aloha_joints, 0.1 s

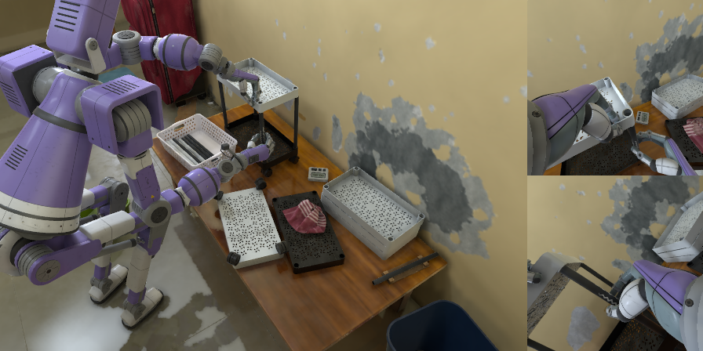R joints 35 1 13 97 -54 1 146, 611 -281 211, 90 43 -4, 43 -90 2, 18, tips 15 31 124, 21 63 126, 4 64 125, -12 64 122. L joints 131 -4 -93 69 66 -47 62, 622 -244 346, -11 -33 -94, -90 44 -5, 0, tips 15 -38 124, 21 -49 125, 4 -49 124, -12 -48 121. Torso joints 128. Base. Camera -369 -972 1164, 59 42 -69, 56 -83 -3
[2.288, -0.061, -1.615, 1.203, 1.158, -0.822, 1.081, 0.00, 0.015, -0.038, 0.124, 0.021, -0.049, 0.125, 0.004, -0.049, 0.124, -0.012, -0.048, 0.121, 0.605, 0.023, 0.223, 1.694, -0.951, 0.018, 2.543, 0.18, 0.015, 0.031, 0.124, 0.021, 0.063, 0.126, 0.004, 0.064, 0.125, -0.012, 0.064, 0.122, 0.128, 0.000, 0.000, 0.000]

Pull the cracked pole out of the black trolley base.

[2.288, -0.062, -1.615, 1.202, 1.160, -0.823, 1.078, 0.00, 0.019, -0.068, 0.109, 0.019, -0.027, 0.113, 0.004, -0.045, 0.122, -0.012, -0.046, 0.120, 0.605, 0.023, 0.223, 1.694, -0.951, 0.018, 2.543, 0.00, 0.015, 0.036, 0.124, 0.021, 0.058, 0.126, 0.004, 0.058, 0.125, -0.012, 0.059, 0.122, 0.128, 0.000, 0.000, 0.000]
